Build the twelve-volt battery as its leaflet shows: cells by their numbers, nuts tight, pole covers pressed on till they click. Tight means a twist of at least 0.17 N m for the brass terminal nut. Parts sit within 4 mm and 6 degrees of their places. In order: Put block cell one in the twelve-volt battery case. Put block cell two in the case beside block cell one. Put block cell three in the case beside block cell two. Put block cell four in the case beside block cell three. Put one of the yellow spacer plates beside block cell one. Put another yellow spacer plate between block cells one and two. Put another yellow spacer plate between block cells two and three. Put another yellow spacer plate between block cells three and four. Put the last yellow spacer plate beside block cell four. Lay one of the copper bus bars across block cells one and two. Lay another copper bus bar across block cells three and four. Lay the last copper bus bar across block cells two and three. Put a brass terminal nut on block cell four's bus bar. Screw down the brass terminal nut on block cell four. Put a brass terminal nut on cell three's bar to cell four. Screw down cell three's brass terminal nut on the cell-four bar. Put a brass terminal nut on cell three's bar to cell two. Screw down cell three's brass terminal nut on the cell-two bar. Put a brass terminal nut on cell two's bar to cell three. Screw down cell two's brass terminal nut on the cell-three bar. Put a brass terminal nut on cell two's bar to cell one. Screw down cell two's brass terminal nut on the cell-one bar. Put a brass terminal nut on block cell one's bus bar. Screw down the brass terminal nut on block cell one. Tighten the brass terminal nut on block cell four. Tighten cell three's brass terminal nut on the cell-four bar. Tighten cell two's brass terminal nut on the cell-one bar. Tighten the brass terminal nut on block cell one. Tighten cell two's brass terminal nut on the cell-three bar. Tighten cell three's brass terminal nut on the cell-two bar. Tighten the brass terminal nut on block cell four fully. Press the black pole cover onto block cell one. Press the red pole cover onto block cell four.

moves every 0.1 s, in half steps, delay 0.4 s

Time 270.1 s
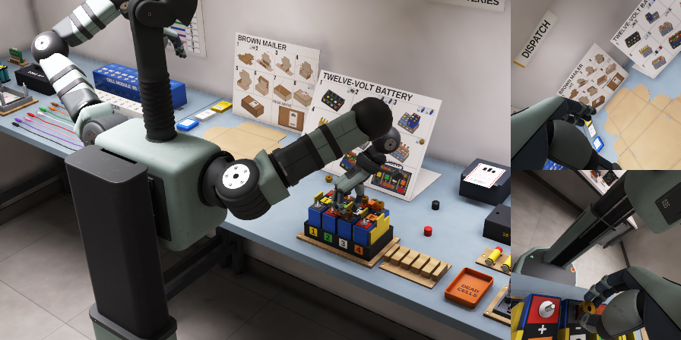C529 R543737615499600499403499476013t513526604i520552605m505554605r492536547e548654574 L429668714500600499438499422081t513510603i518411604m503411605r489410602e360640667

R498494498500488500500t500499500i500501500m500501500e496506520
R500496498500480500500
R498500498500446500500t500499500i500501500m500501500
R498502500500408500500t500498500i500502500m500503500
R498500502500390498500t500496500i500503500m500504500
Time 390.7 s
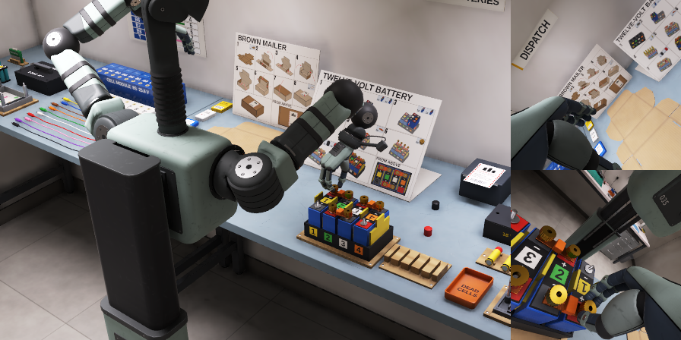C529 R538737645499600499410499457013t513528604i520552605m505555605r492536547e540658607 L434668719500600499438500422081t513510603i518411604m503411605r489410602e365640673

R498494498502496500500t499500500i500501500m501501500
R498494498500488500500t499500500
R498496498500478500500t500499500i500501500m500501500
R498498498500452500500i500501500m500501500
R498500498500426500500t500498500i500503500m500503500
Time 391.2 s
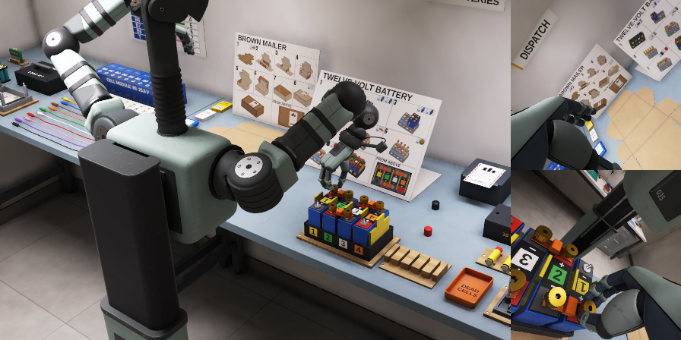C529 R538737645499600500410499457014t513526604i520552605m505555605r492536547e540658607 L434668720500600499438499422081t513510603i518411604m503411605r489410602e365640673

R498498498500412498500t499497500i500504500m500504500
R498498496500410498500t499497499m500503500
R500498496500412500500t499497500m500501500r500499502
R502500496500412500500m500499500r500499504
R502500496502418500500r500500505
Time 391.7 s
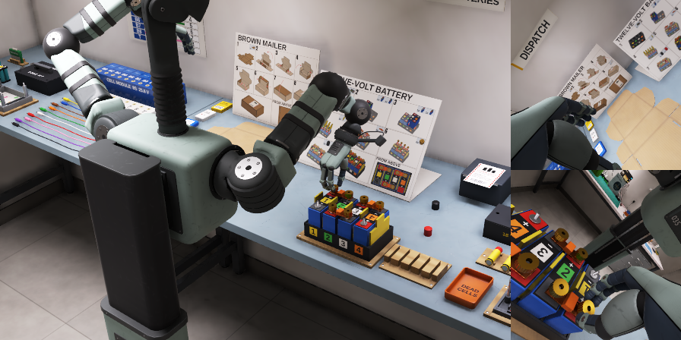C529 R538736645499600499436499423020t514524604i520556605m505558606r492536547e522653619 L434668720500600499438499422081t513510603i518411604m503411605r489410602e365640673

R500500496500450500500r500499505
R500500498500482500500r500499504
Rr500499503
Rr500499502
hold
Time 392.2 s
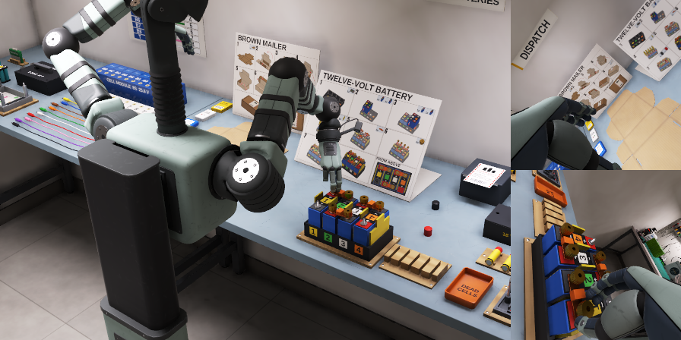C529 R537736645499600499509499400025t513521604i520558605m505559606r492535551e506647623 L434668720500600499438499422081t513510603i518411604m503411605r489410602e365640673

R498498496r500500501
hold
R498498496
hold
R500498496
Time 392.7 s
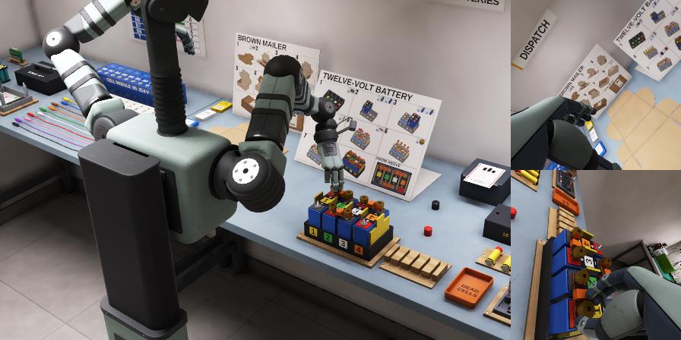C529 R538736645499600499512499401025t513521605i520558605m505558606r492534555e505647623 L434668720500600499438499422081t513510603i518411604m503411605r489410602e365640673

hold
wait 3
Re507514505
R500500496e513520507
Re514520505
Re512520505
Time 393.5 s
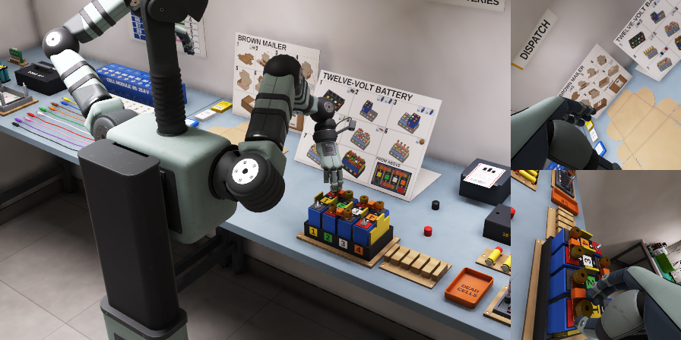C529 R537736645500600499511499401025t513521605i520558605m505558606r492534555e505646622 L434668720500600499438499422081t513510603i518411604m503411605r489410602e365640673

R500500496500488498500
R500498496500468498500e494496501
R500498496500452500500
R500498496500444500500
R500500498500444500500
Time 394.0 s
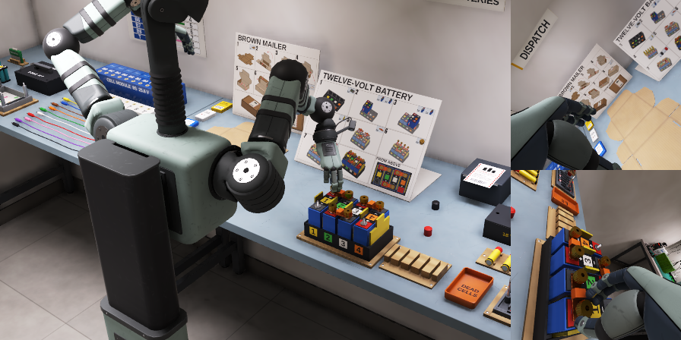C529 R537736645500600499515499401025t513521605i520558605m505558606r492534555e509650623 L434668720500600499438499422081t513510603i518411604m503411605r489410602e365640673

R500500498500444500500e495476488
R500500496500434500500e508476483
R502498496500414498500
R500498496500400500500
R498498496500394500500
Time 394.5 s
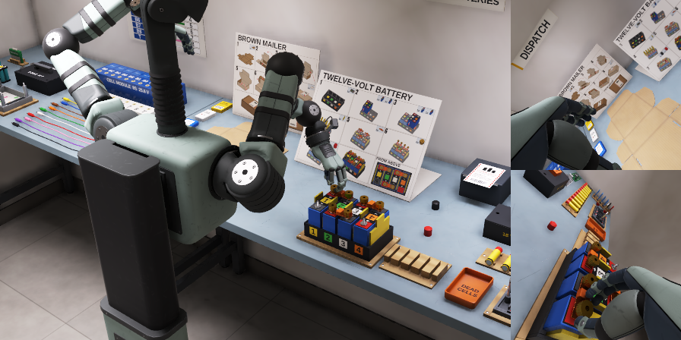C529 R537736645500600499560499420025t513521605i520558605m505558606r492534555e507643620 L434668720500600499438499422081t513510603i518411604m503411605r489410602e365640673

R500498496502392500500e516458458
R500498498500392500500
R502500498500394500500
R502500498500398500500
R500500496500400500500e562482432
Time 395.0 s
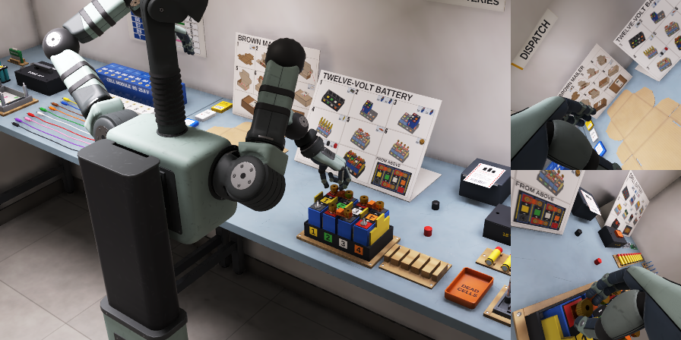C529 R537736644500600499600500498025t513521605i520558605m505558606r492534555e508631610 L434668720500600499438499422081t513510603i518411604m503411605r489410602e365640673

R500500496502404500500e545484440
R500498498502406500500e538492450
R500496500500408500500
R502496500500404500500e571522447
R504498498500400500500
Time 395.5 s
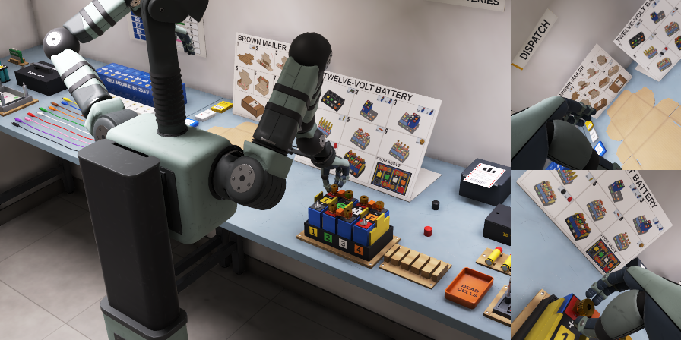C529 R536737644500600500560501580025t513521605i520558605m505558606r492534555e522625595 L434668720500600499438499422081t513510603i518411604m503411605r489410602e365640673

R504500496500396500500
R502500498500392500500
R500498498500390500500
R498498498500390500500
R498500498500390500500
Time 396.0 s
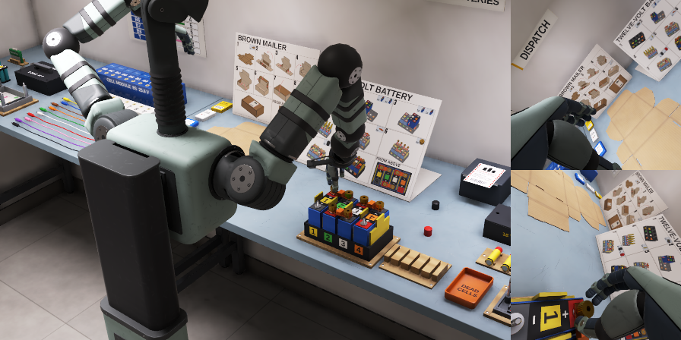C529 R537736644499600500475500597025t513521605i520558605m505558606r492534555e536630584 L434668720500600499438499422081t513510603i518411604m503411605r489410602e365640673

R500500496500390500500
R500500496500392500500
R500500496498392498500
R500498498498392498500
R498498498500392500500
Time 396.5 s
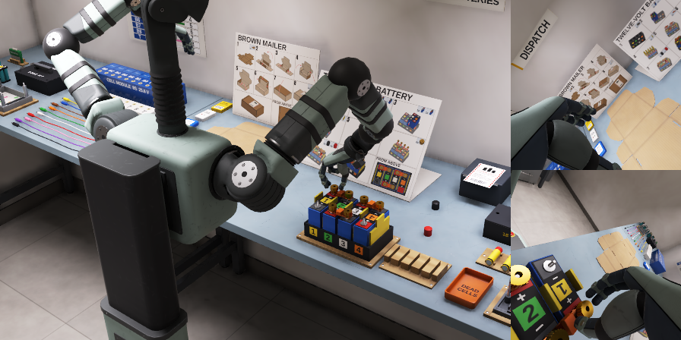C529 R537736644499600500408499539025t513521605i520558605m505558606r492534555e540638592 L434668720500600499438499422081t513510603i518411604m503411605r489410602e365640673

R498500498500392500500
R500500496498390498500
R500500498498392498500
R498498498500416500500
R498498496500460500500
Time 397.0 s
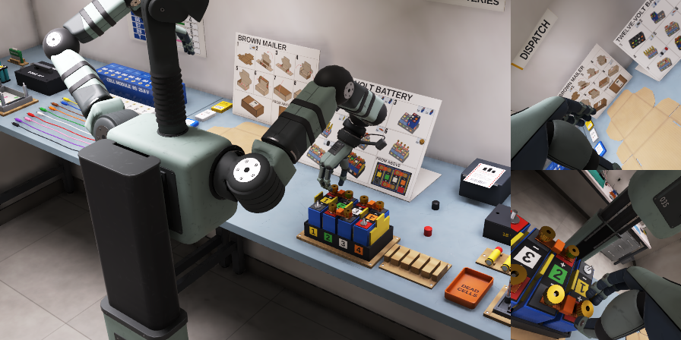C529 R537736645500600500425499434025t513521605i520558605m505558606r492534555e529651613 L434668720500600499438499422081t513510603i518411604m503411605r489410602e365640673

hold
R503500494
hold
R500500498500502500500t500504500i500496500m500496500
R500502498500506500500t500505500i500495500m500494500
